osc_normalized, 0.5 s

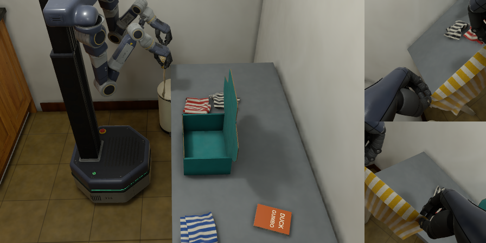R 372 -58 965, 2 1 -100, 99 17 2, 0, tips 16 43 122, 21 58 125, 4 58 125, -13 54 122, -27 56 109. L 371 135 965, 2 -1 -100, -99 13 -3, 0, tips 16 -44 122, 21 -57 125, 4 -56 124, -12 -52 122, -28 -55 110. Base. Camera 455 -1609 2044, 1 72 -69, 100 -1 0

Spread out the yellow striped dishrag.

[0.001, -0.005, -0.005, 0.000, 0.000, 0.000, 1.00, 0.000, 0.000, 0.000, 0.000, 0.000, 0.000, 0.000, 0.000, 0.000, 0.000, 0.000, 0.000, 0.000, 0.000, 0.000, 0.000, -0.001, -0.007, 0.000, 0.000, 0.000, 1.00, 0.000, 0.000, 0.000, 0.000, 0.000, 0.000, 0.000, 0.000, 0.000, 0.000, 0.000, 0.000, 0.000, 0.000, 0.000, 0.000, 0.000, 0.000]
